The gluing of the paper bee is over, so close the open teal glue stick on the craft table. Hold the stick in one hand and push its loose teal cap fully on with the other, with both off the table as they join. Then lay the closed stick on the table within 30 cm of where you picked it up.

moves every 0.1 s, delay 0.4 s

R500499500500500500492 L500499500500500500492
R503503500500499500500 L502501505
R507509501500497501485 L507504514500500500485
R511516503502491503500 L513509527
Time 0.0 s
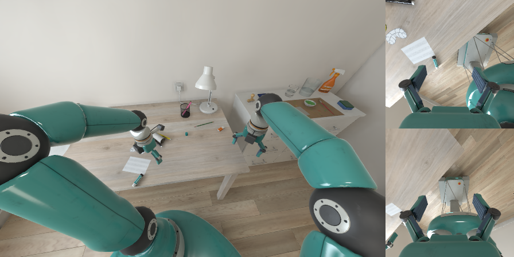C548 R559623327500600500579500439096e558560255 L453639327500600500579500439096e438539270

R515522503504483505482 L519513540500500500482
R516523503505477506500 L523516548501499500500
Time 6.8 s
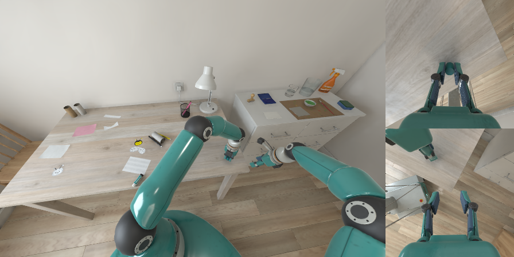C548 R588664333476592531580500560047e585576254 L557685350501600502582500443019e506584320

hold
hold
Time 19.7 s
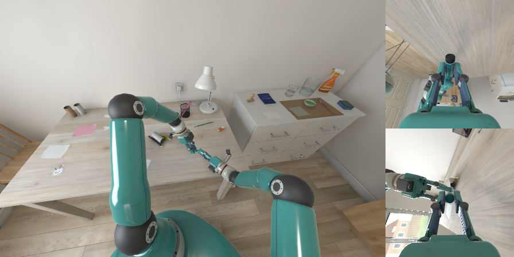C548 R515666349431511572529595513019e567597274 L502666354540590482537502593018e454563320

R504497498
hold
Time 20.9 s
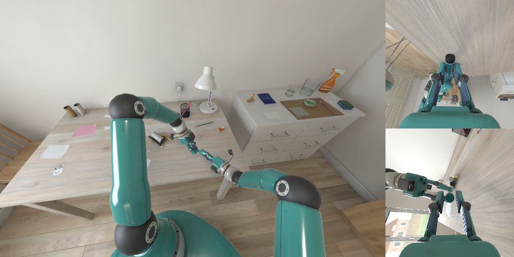C548 R517666348430512571530595513038e569596273 L504666353542589481537503593018e454563320

R516493489 L496500498
R525488483 L489501495501502501500
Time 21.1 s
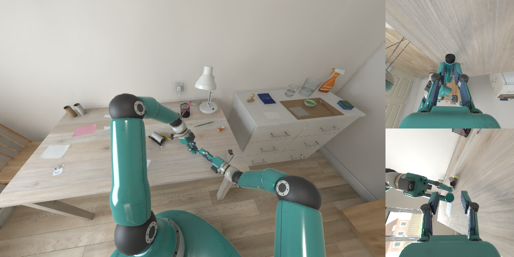C548 R517666348430512571530595513050e569596273 L504666353542589481537503593018e454563320

R529486480 L477504492502508502500
R527486481 L466507488504516504500
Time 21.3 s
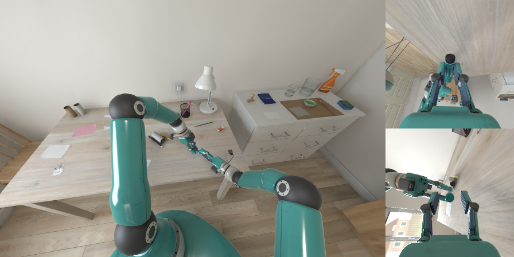C548 R518666347430512571530595513050e571596272 L504666353542589481537503593018e454563320

R521488485 L459510485506522506500
R514490490 L456512484507526507500
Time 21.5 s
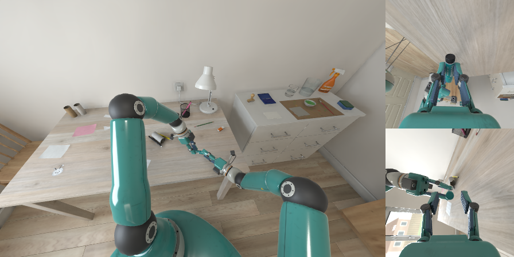C548 R522664344430512571530595513050e575593269 L502667353542589480537503593018e453563320

R507494494 L458515485507526507500
R502497497 L462520487507525507500
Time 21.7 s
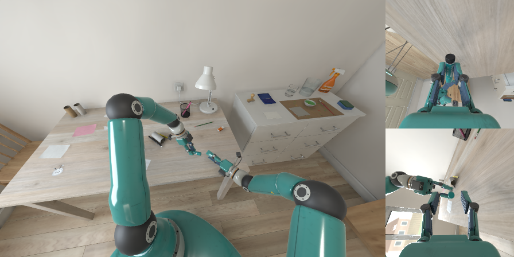C548 R527662341431512571530595513050e578591267 L498667352540590480542502591018e452563320

R500498500 L471523490505520506500
L483523494503512504500
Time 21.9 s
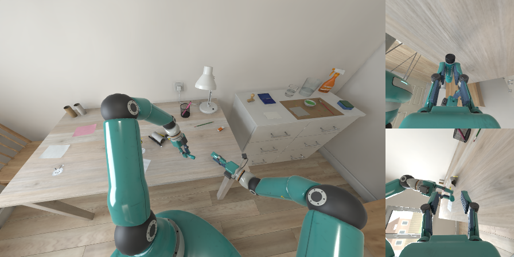C548 R532659337431512571530595513050e582589263 L489670349533592478556500583018e449562319

L493520497502505502500
L497515498
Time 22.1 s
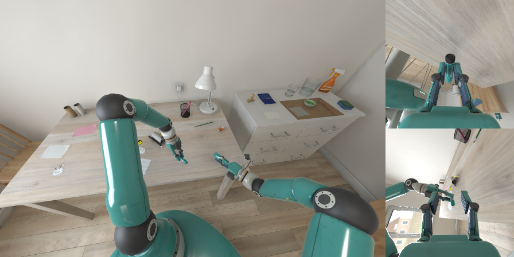C548 R534658336430512571530595513050e584587262 L480673345524595478571499570018e447562318

L499509499
L500504500
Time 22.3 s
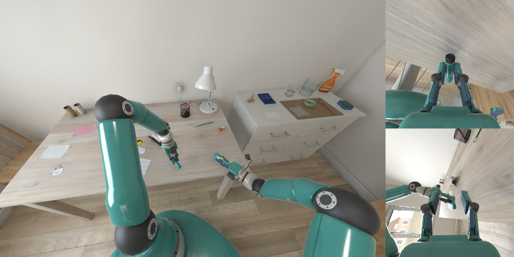C548 R534658336430512571530595513050e584587262 L472680343515596478583500556018e446565320

L500501500
L500500500
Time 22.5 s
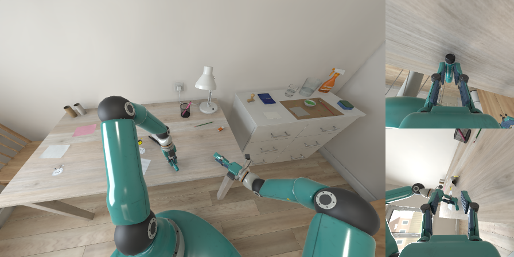C548 R534658336430512571530595513050e584587262 L471685342514597479584500554018e446567322

L500499500500500500522
hold
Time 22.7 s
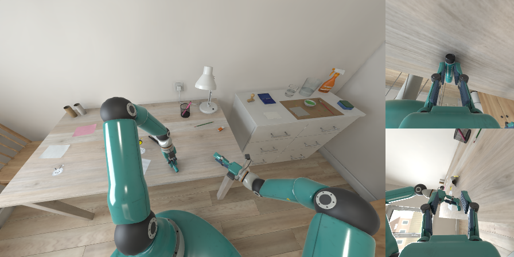C548 R534658336430512571530595513050e584587262 L471686342514597479584500554018e446567322

hold
hold
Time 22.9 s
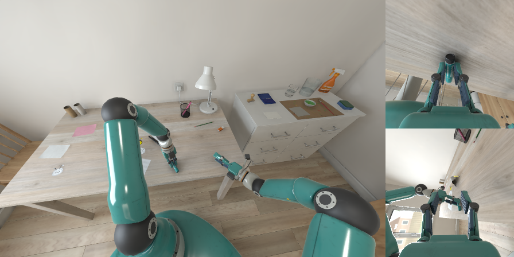C548 R534658336430512571530595513050e584587262 L471687342513597479584500554018e446568323

hold
hold
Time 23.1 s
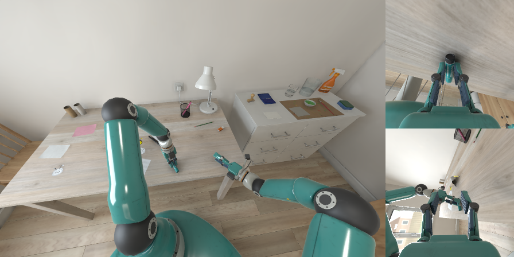C548 R534658336430512571530595513050e584587262 L471687342513597479584500554018e446568323

hold
hold
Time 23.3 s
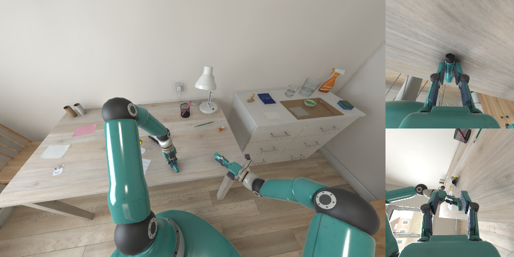C548 R534658336430512571530595513050e584587262 L471687342513597479584500554031e446568323

L499491500500500500507
L498480501500500500514
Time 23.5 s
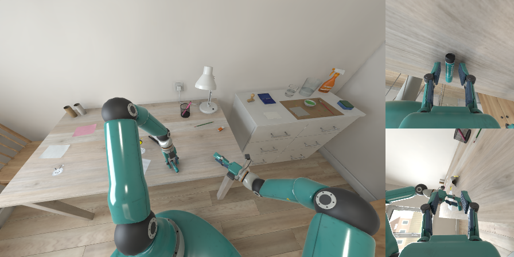C548 R534658336430512571530595513050e584587262 L471687342513597479584500554040e446568323

L497466503
L497456504500500500514
L497454504
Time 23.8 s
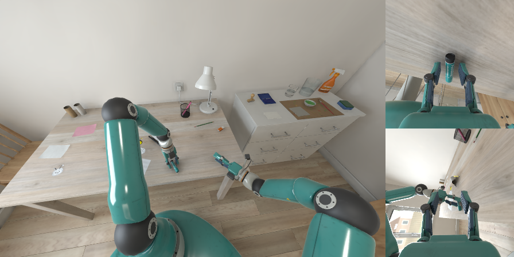C548 R534658336430512571530595513050e584587262 L471686342513597479584500554040e446567322

L497459504
L498470503
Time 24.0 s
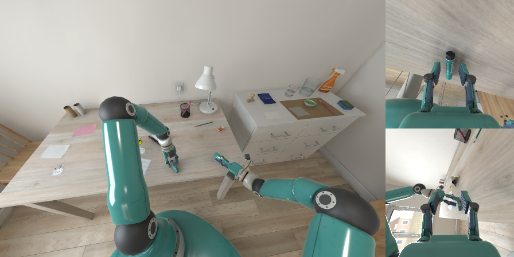C548 R534658336430512571530595513050e584587262 L471683343513597479584500554045e445565320

L498481502
L499491501
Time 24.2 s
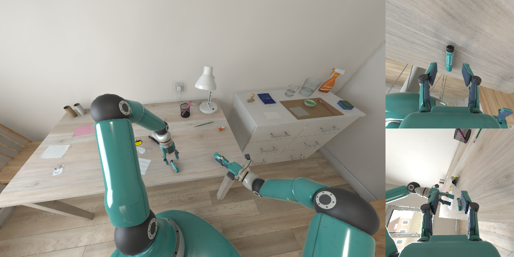C548 R534658336430512571530595513050e584587262 L470671344513597480584500554059e445557313

hold
hold
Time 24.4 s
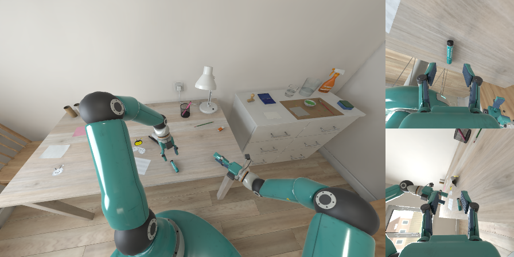C548 R534658336430512571530595513050e584587262 L470664345513597480584500554059e444555310

hold
hold
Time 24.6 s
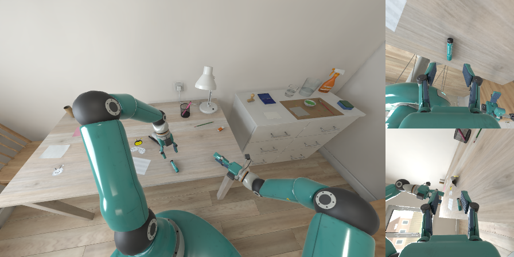C548 R534658336430512571530595513050e584587262 L469660345513597480584500554059e444553308

hold
hold
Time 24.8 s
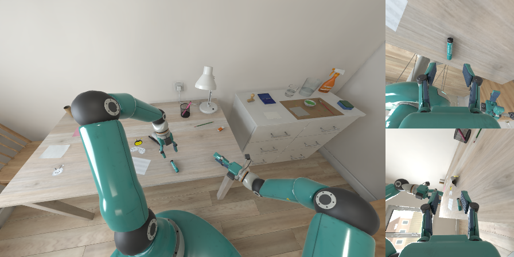C548 R534658336430512571530595513050e584587262 L469660345513597479584500554059e444553308

hold
hold
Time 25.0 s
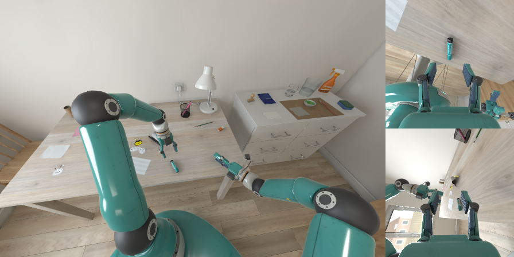C548 R534658336430512571530595513050e584587262 L469660345513597479584500554059e444554308

hold
hold
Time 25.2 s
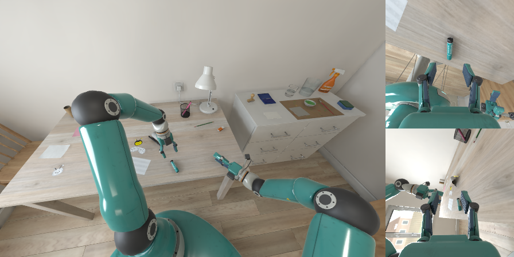C548 R534658336430512571530595513050e584587262 L469660345513597479584500554059e444554308

hold
hold
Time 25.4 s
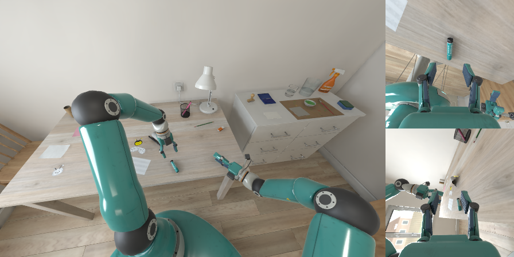C548 R534658336430512571530595513050e584587262 L469660345513597479584500554059e444554308

done
